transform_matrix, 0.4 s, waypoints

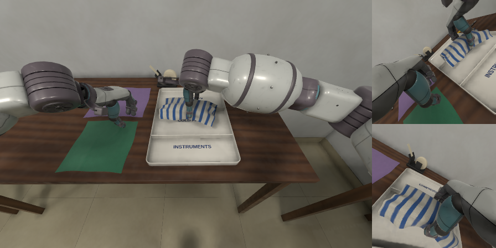R 704 -23 909, 0 1 -100, 99 -17 0, 80, tips 21 5 153, 30 107 154, 6 106 154. L 609 225 933, 9 0 -100, -95 31 -8, 40, tips 21 -28 153, 30 -88 155, 6 -88 155. Base. Head 0 49. Camera 233 0 1322, 66 0 -75, 0 -100 0
right matrix: 0.166 0.986 -0.002 0.704 0.986 -0.166 0.007 -0.023 0.006 -0.003 -1.000 0.909; gripper: 0.080; thumb: 0.021 0.005 0.153; index: 0.030 0.107 0.154; middle: 0.006 0.106 0.154
left matrix: -0.305 -0.948 0.086 0.609 -0.952 0.307 0.003 0.225 -0.029 -0.081 -0.996 0.933; gripper: 0.040; thumb: 0.021 -0.028 0.153; index: 0.030 -0.088 0.155; middle: 0.006 -0.088 0.155
base: 0.000 0.000 0.000
head: 0.003 0.849

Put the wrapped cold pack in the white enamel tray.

right matrix: 0.166 0.986 -0.001 0.704 0.986 -0.166 0.008 -0.023 0.007 -0.003 -1.000 0.910; gripper: 0.066; thumb: 0.023 0.025 0.153; index: 0.030 0.094 0.154; middle: 0.006 0.098 0.154
left matrix: -0.305 -0.948 0.086 0.609 -0.952 0.307 0.002 0.226 -0.029 -0.081 -0.996 0.934; thumb: 0.022 -0.028 0.153; index: 0.030 -0.088 0.154; middle: 0.005 -0.088 0.155
base: 0.004 -0.027 0.000
head: 0.004 0.848
